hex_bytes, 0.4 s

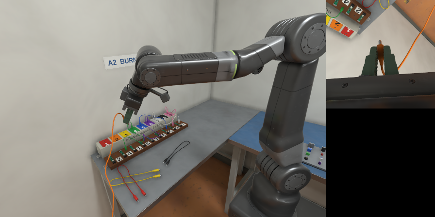R -145 231 474, -47 86 19, -8 18 -98, 10. Base. Camera 1406, -3 39 92, 100 7 0

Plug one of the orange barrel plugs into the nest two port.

8C84C0C5CA7C800A13FED800800800
